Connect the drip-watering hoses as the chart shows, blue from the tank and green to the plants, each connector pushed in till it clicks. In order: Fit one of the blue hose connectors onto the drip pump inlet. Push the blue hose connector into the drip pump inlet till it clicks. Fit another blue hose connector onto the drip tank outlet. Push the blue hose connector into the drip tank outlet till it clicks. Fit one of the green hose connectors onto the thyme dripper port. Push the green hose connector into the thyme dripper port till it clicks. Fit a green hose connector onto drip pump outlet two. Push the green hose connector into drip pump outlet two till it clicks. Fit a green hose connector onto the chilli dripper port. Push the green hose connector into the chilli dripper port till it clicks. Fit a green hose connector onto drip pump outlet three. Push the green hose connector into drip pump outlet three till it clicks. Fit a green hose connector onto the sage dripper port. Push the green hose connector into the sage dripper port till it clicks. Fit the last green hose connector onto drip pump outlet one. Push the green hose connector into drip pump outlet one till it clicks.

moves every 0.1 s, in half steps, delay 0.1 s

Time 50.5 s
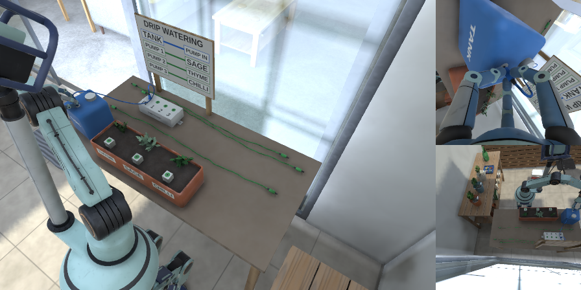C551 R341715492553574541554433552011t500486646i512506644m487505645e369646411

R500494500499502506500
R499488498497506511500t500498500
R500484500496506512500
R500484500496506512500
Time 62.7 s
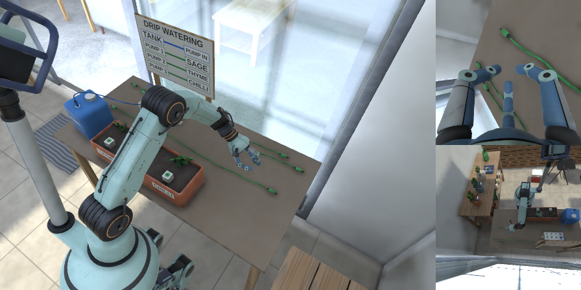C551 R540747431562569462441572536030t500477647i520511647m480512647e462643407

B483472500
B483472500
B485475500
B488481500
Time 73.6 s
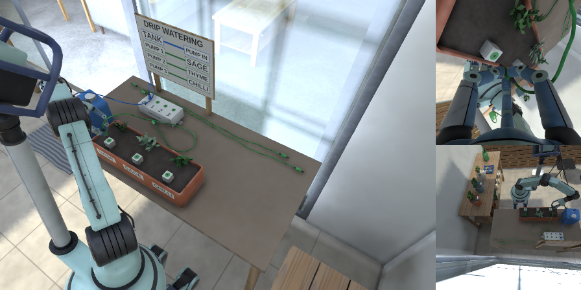C551 R384717451563573473570432479010t500484647i511500643m487503644e392646400

hold
hold
hold
hold
R498506504503502501500
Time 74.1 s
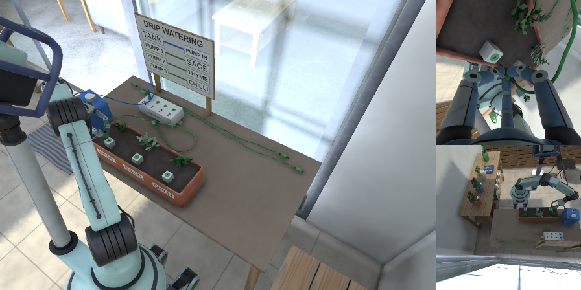C551 R385719450563573473570432479010t500484647i511500643m487503644e393646400

R496512505506506499500
R496516505506506499500
R498520504506506499500
R500516500504504500500
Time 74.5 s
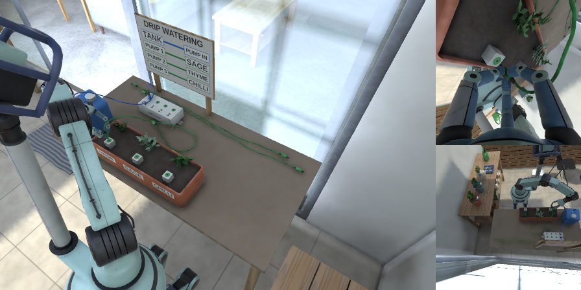C551 R384721451563573474569432474010t500484647i511500643m487503644e392647401

R502510499
R502506499
R500506500
R500506500
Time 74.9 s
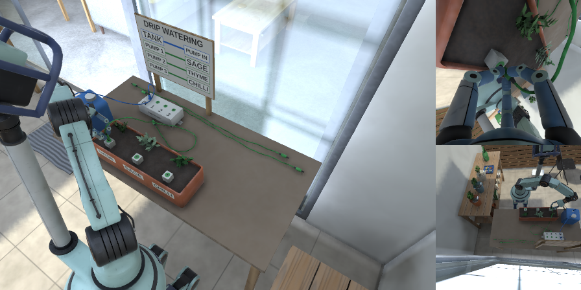C551 R384724451562574474568432472010t500484647i511500643m487503644e392648401

R500508500
R500508500
hold
hold
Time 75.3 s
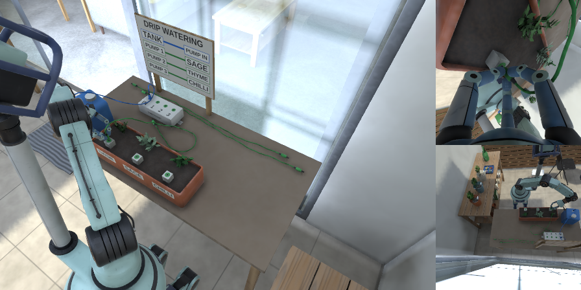C551 R384724451562574474568433472010t500485646i511501643m487504644e392648401

hold
R502508499
R500512500
R500512500
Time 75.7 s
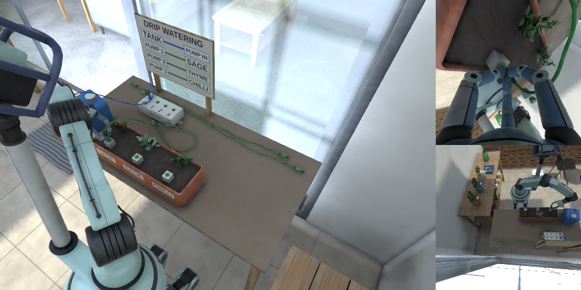C551 R384725451562574474568433472010t500485646i511501643m487504644e392648401

hold
R502508499
hold
hold
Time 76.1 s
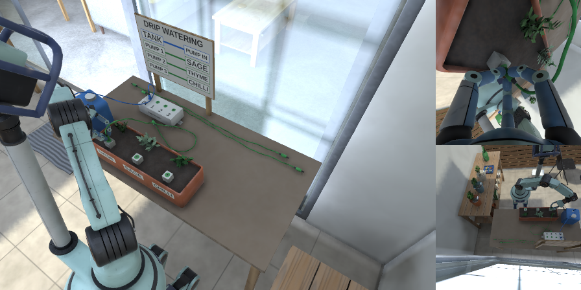C551 R384726451562574474568432472010t500486646i511501643m487505644e392649401

R500504500t500499501i487496493m513495493
R500502500t500499500i495499498m505498498
R502502499i501501500m499501500
R502500499t500498499i502502500m498502500
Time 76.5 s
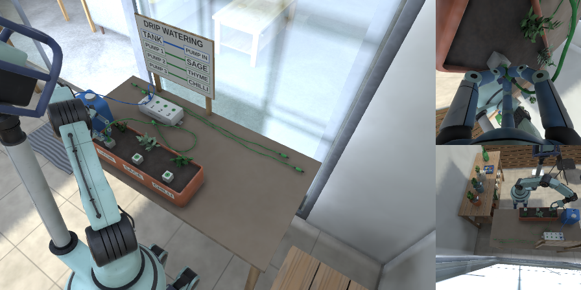C551 R384725451562574474568433472011t500485646i512501643m487505644e392649401

R500494500501500506500t500498500
R498488501505500511500t500498500
R497486499505500511500
R497486499505502511500
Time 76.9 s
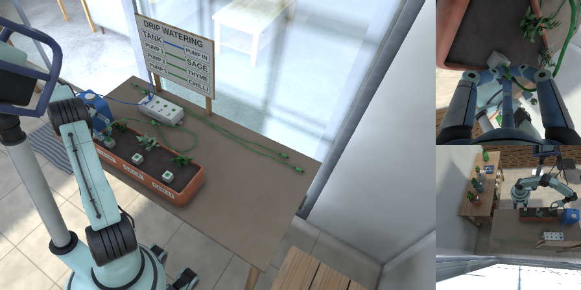C551 R384724451559577476572437471015t500483646i514503643m485506644e394645400

R497486499505502511500m501499500
R499486498505500511500t500498500i501502501m500500501
Ri502504502m499502501
R500496500502500503500t500498501i503505503m498503502
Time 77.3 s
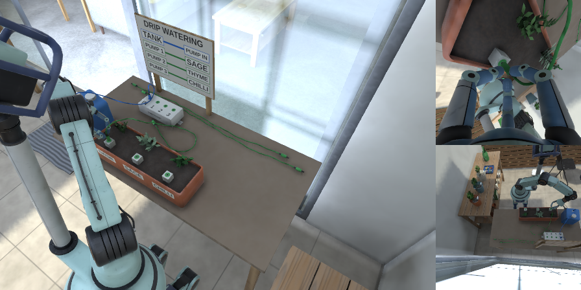C551 R383721451553582478576443468015t500483646i513503643m486506645e396642398

Ri503505503
Rm498502501
hold
hold
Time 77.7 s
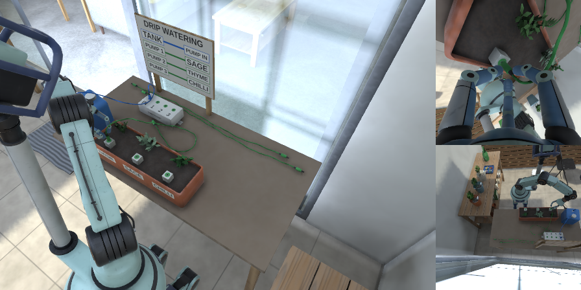C551 R383721451551583479577445468022t500480647i517509647m483509646e397641397

R501500502
R504500502m500501500
hold
hold
hold
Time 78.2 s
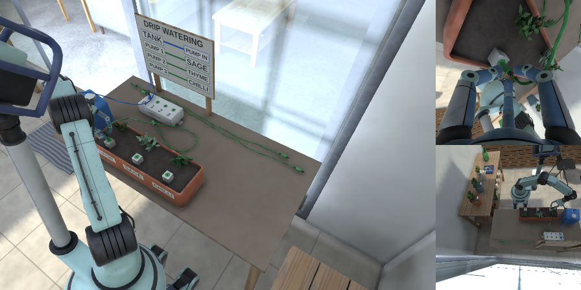C551 R384721451551583479577444468023t500480647i517509647m483510646e397641397

Ri491495500m508495501
hold
Ri491495500m509495500
hold
Ri493497498m505497498
